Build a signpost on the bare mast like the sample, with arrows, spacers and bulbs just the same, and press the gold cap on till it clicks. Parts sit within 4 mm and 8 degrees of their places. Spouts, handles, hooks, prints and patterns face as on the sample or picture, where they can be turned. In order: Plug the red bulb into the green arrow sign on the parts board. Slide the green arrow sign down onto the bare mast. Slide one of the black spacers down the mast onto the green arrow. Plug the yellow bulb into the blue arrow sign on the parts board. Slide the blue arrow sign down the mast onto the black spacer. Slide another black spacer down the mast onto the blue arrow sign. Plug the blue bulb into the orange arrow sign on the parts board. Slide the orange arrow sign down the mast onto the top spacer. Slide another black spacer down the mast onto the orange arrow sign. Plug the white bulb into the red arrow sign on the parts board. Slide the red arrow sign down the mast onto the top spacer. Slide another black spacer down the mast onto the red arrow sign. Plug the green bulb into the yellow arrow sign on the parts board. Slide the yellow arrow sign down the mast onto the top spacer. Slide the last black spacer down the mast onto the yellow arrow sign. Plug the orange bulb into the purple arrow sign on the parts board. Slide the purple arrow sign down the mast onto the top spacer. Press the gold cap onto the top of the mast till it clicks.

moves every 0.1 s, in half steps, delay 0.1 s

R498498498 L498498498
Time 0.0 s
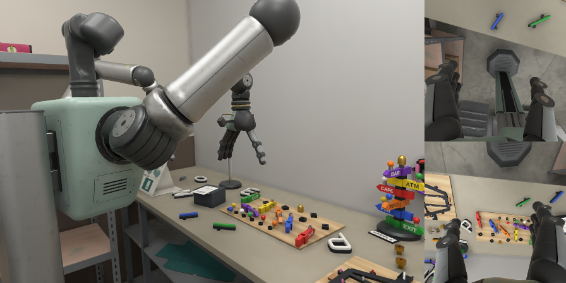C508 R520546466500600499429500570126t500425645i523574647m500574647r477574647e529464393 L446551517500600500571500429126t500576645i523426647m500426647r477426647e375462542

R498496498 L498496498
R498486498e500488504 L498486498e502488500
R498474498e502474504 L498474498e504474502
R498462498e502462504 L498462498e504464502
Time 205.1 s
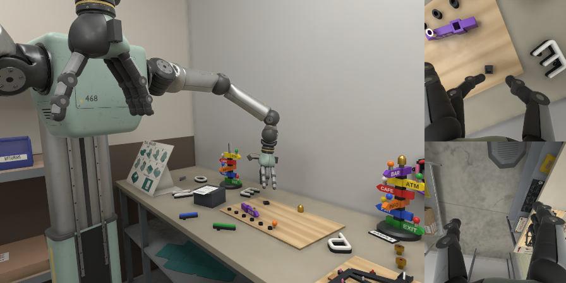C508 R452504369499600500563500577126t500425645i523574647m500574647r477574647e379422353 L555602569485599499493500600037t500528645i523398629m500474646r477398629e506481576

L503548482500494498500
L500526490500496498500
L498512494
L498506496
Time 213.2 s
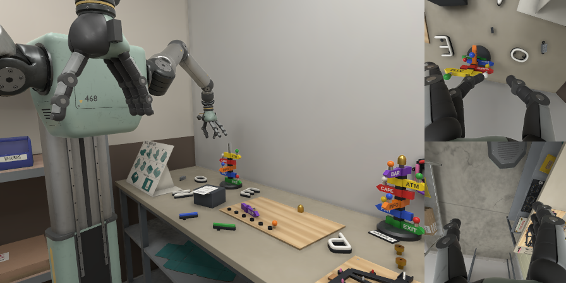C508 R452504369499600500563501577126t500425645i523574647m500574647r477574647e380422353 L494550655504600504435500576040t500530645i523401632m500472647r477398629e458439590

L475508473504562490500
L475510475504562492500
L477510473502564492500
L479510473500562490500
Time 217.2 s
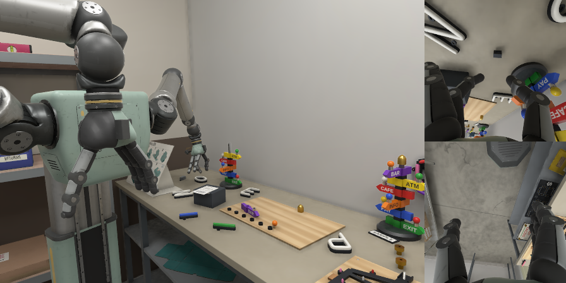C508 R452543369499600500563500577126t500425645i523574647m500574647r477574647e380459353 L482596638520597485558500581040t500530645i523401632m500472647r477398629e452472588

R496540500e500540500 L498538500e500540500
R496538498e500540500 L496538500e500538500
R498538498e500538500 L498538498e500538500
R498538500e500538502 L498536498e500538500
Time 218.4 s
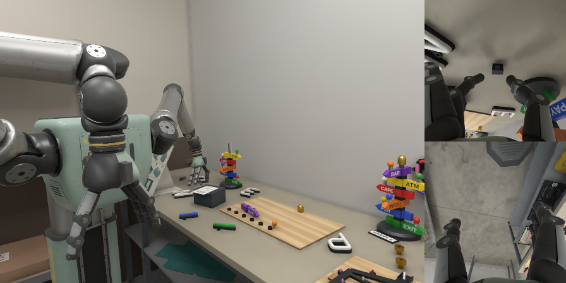C508 R452559369499600500563501577126t500425645i523574647m500574647r477574647e380476353 L482612638520597485558500581040t500530645i523401632m500472647r477398629e452489588

L500508502
L502516504502498500500
L502522504
L502524502500498500500
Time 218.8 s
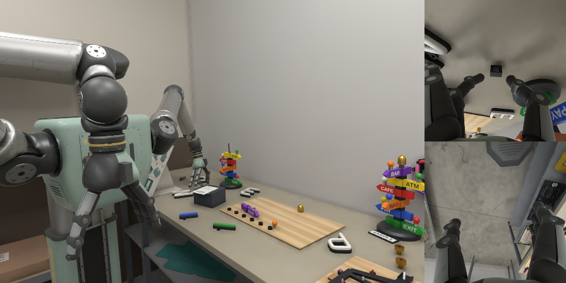C508 R452559369499600500563501577126t500425645i523574647m500574647r477574647e380476353 L483614638520597486558500582040t500530645i523401632m500472647r477398629e452491589

L500522500
L498516500
L498508500
hold
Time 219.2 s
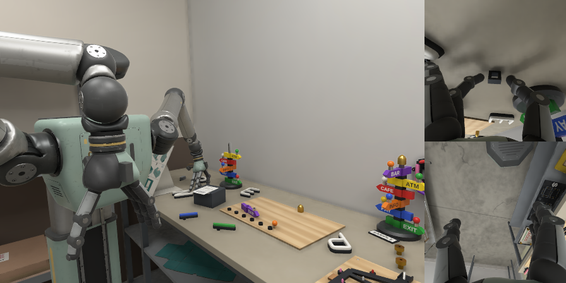C508 R452559369499600500563501577126t500425645i523574647m500574647r477574647e380476353 L483619639520597486557500582040t500530645i523401632m500472647r477398629e453494590

hold
Lt500497500i500497497m500503500
Lt500494500m500506500
hold
Lt500494500m500506500
Lt500494500m500506500
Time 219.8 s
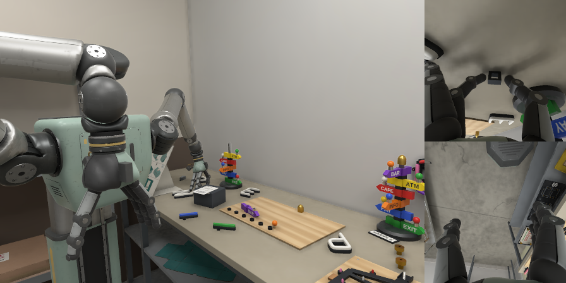C508 R452559369499600500563500577126t500425645i523574647m500574647r477574647e380476353 L483619639520597486557500582032t500526645i523401633m500476647r477398629e453495591

Lt500494500m500506500
Lt500494500m500506500
Lt500499499m500503499
Lt500495498i500497497m500510496r500501501
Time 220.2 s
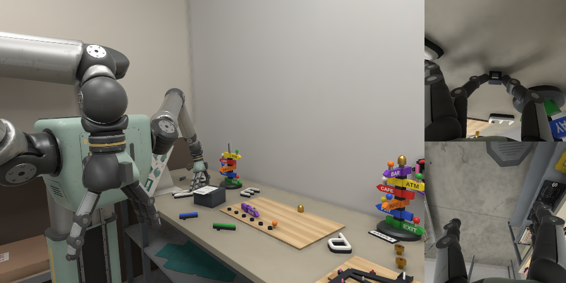C508 R452559369499600500563501577126t500425645i523574647m500574647r477574647e380476353 L483619639520597486557500582021t500520646i523401633m500481648r477398629e453495591

Lt500490496i500501500m500517493r500503503
L498496500t500486495i500504503m500520492r500506505
L498482498i500505504m500519492r500506505
L498464498i500504503m500519492r500506505
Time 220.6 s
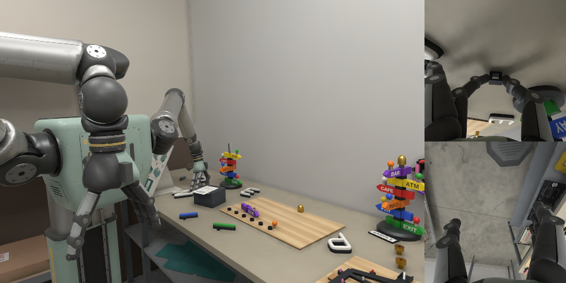C508 R452559369499600500563501577126t500425645i523574647m500574647r477574647e380476353 L483619639520597486557500582019t500520645i523405636m500483646r477400632e453494590

L498440500502500504500r500506505
L502418504506500508500i500502501r500507505
L508394508515502518500r500507504
L516380512521506529500i500502501r500507504
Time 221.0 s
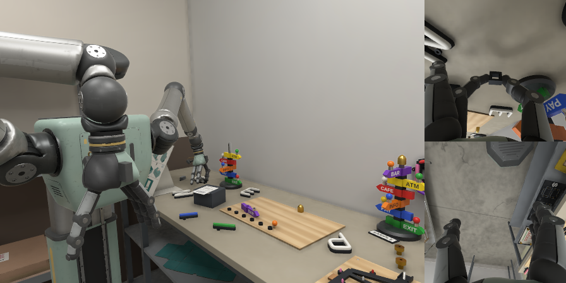C508 R451559369499600500563501577126t500425645i523574647m500574647r477574647e380476353 L484607639517598488557500582019t500519645i523410639m500483646r477408637e454486585

L524374513525508535500i500504502r500507504
L530378513529508539500i500505503r500507504
R498500500 L536384517533508543500i500505503r500507504
L543390521535510545500i500505502
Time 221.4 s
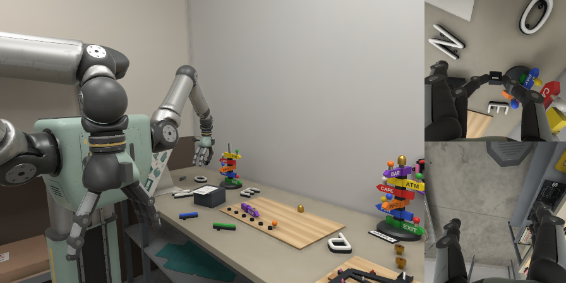C508 R452559369499600500563501577126t500425645i523574647m500574647r477574647e380476353 L488581642491599507561500579019t500519645i523414641m500483646r477416642e473470568

L551404525539510547500
L557420522541510547500
L563440522543510547500i500504502r500501500
L563456520543510545500
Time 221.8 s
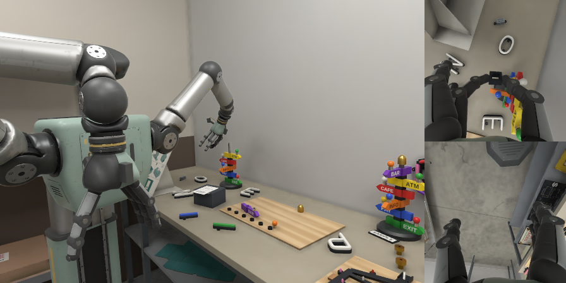C508 R452559369499600500563501577126t500425645i523574647m500574647r477574647e380476353 L499560648460585536567500574018t500519645i523419644m500483646r477421645e500472548

L560476516543510543500
L558488514543510543500e581606460
L548498511539508537500e559600478
L538506505535508531500e544590489
